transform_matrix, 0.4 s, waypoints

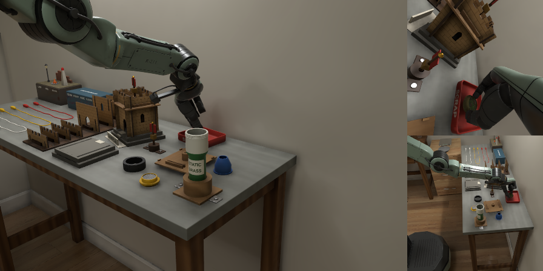R 846 61 45, 30 -23 -93, 60 80 0, 19, tips 19 29 148, 20 81 150, 8 53 80, -13 50 71. Base. Camera 34 -608 405, 74 58 -34, 62 -79 -1
matrix: -0.742 0.598 0.303 0.846 0.554 0.801 -0.225 0.061 -0.377 0.001 -0.926 0.045; gripper: 0.019; thumb: 0.019 0.029 0.148; index: 0.020 0.081 0.150; middle: 0.008 0.053 0.080; ring: -0.013 0.050 0.071
base: 0.000 0.000 0.000

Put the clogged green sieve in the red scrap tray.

matrix: -0.742 0.598 0.303 0.846 0.554 0.801 -0.225 0.061 -0.378 0.001 -0.926 0.029; gripper: 0.004; thumb: 0.020 0.033 0.147; index: 0.021 0.077 0.149; ring: -0.013 0.050 0.070
